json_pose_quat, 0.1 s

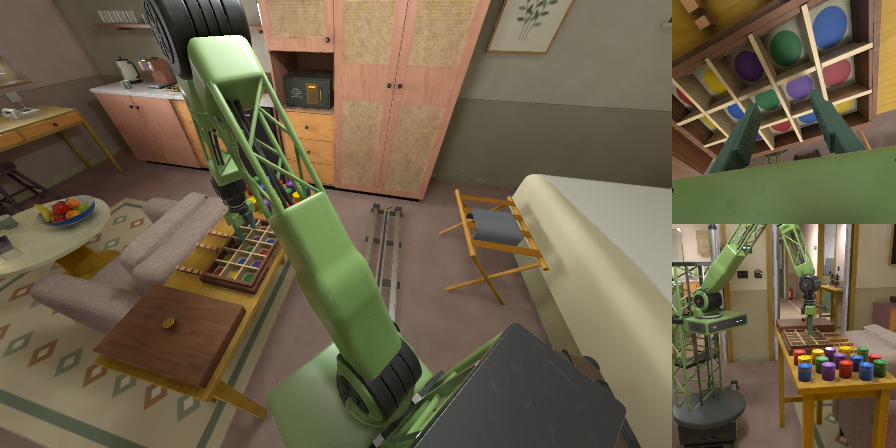R 737 68 79, 0 0 -100, 53 -85 0, 64. Base. Camera 7 147 754, 58 -42 -70, -59 -81 0
{"arm": {"position": [0.737, 0.068, 0.079], "rotation": [0.000, -0.961, -0.278, 0.000], "gripper": 0.064}, "base": [0.000, 0.000, 0.000]}

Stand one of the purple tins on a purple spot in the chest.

{"arm": {"position": [0.777, 0.035, 0.086], "rotation": [0.000, -0.972, -0.236, 0.000]}}
